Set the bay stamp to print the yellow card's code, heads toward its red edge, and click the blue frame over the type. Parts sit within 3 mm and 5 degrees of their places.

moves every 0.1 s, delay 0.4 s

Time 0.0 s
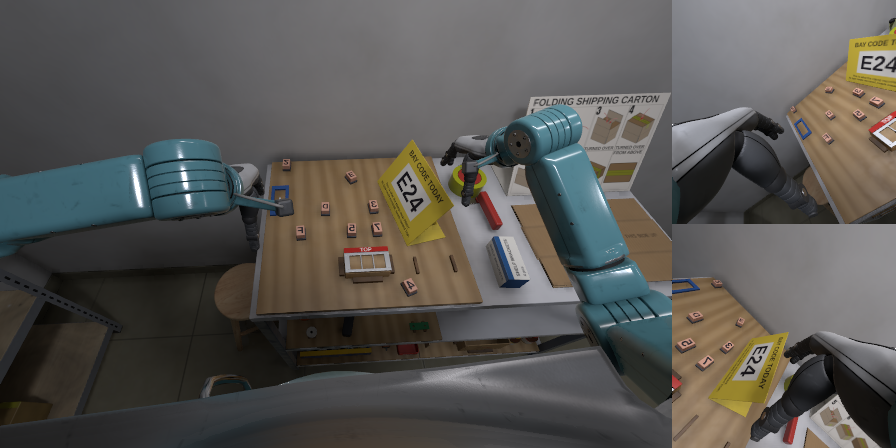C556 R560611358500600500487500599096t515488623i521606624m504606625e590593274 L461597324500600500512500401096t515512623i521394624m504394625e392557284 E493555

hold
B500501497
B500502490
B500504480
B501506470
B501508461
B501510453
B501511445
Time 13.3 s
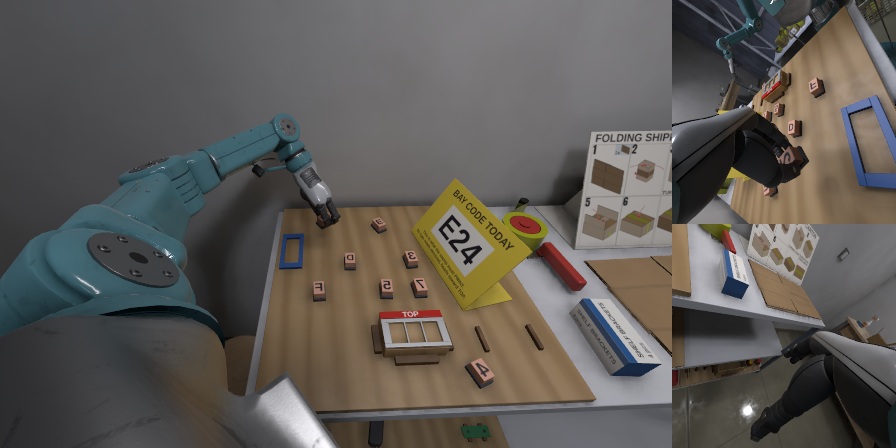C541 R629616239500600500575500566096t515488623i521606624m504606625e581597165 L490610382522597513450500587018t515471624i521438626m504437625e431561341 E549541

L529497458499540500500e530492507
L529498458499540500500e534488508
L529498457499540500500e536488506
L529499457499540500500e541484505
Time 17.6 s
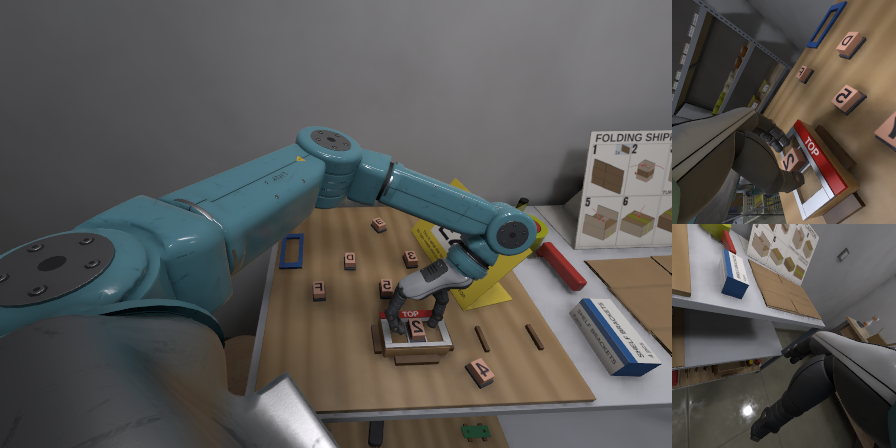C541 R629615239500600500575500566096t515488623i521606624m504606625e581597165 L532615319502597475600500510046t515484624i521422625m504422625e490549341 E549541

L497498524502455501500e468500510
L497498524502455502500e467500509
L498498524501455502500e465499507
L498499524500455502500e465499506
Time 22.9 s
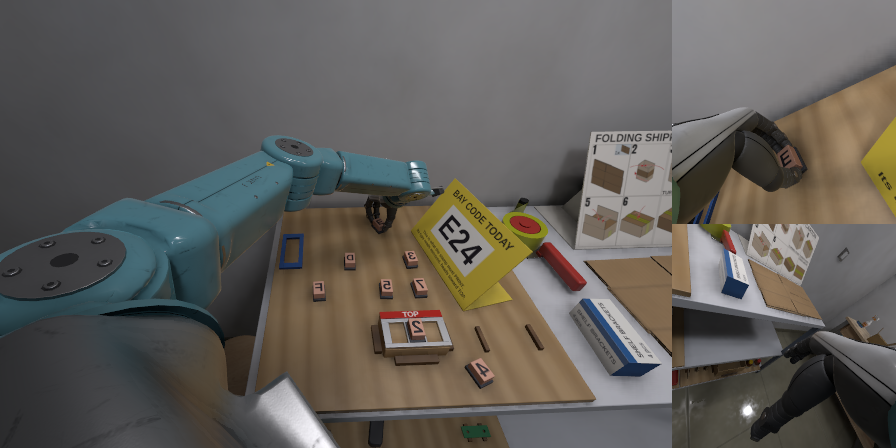C541 R629616239500600500575500566096t515488623i521606624m504606625e581597165 L525625401500600500546500411029t515476624i521433625m504431625e475553346 E549541

L506486465499542500500
L506488465499543500500
L506491465499543499500e468491498
L506492465499543499500
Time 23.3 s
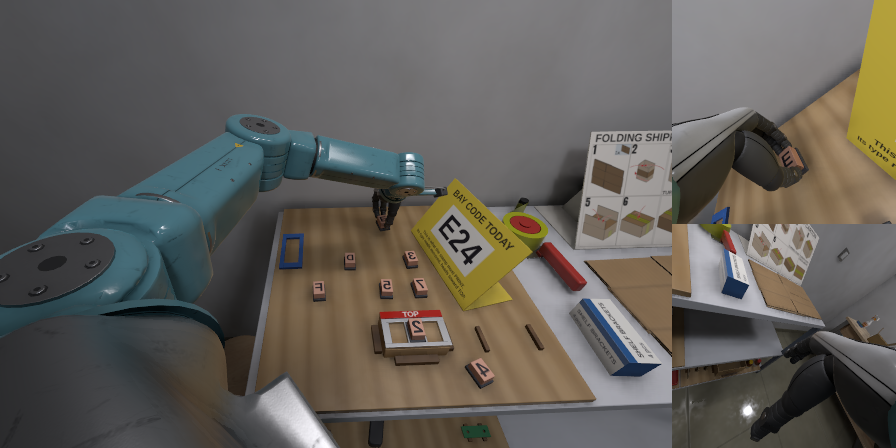C541 R629616239500600500575500566096t515488623i521606624m504606625e581597165 L527616391500600501507501400029t515476624i520433625m504432625e458546349 E549541

L506493465499543500500
L506494466500543500500
L506495466500544500500
L506496466499544500500
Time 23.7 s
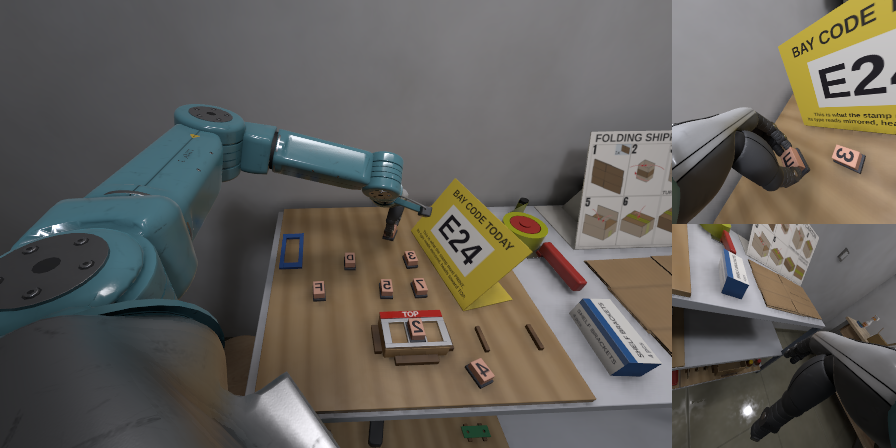C541 R630616239500600500575500566096t515488623i521606624m504606625e581597165 L530611375500600500441500419029t515476624i520433625m504432625e445543348 E549541

L506497466499543500500
L506497466499543500500e508496502
L507498466499543500500
L507498466499543499500
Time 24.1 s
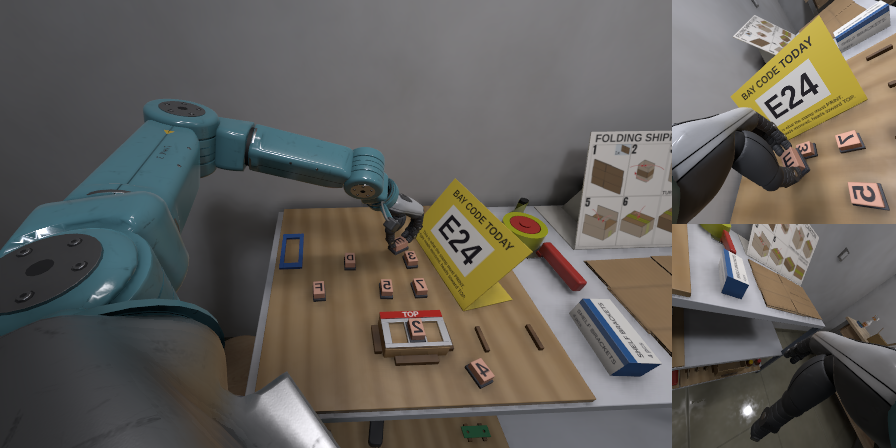C541 R630616239500600500575500566096t515488623i521606624m504606625e581597165 L532609360500600501405500470029t515476624i520433625m504432625e439542347 E549541

L507499466499543500500
L506499465500544500500
L506500465500544500500
L506501465500543500500e538504501
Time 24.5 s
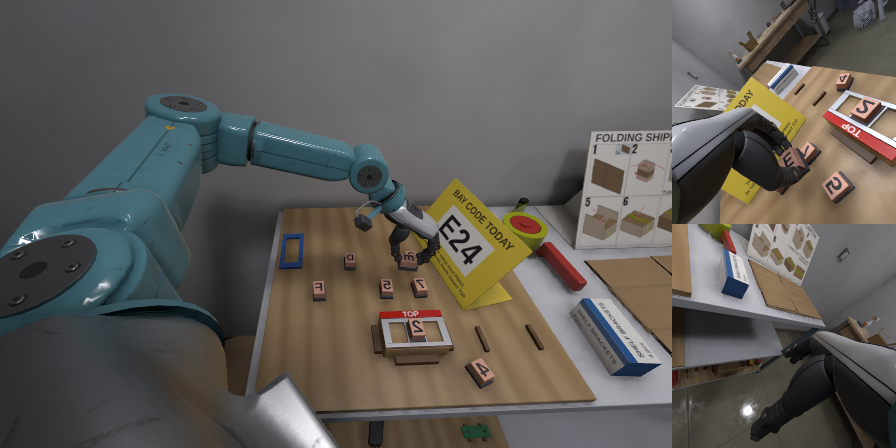C541 R629615239500600500575500566096t515488623i521606624m504606625e581597165 L534608347500600500403500524029t515476624i520433625m504432625e444542348 E549541

L506502466500543500500e540502499
L506503468500541500500
L505505472500535500500
L504507478500528500500
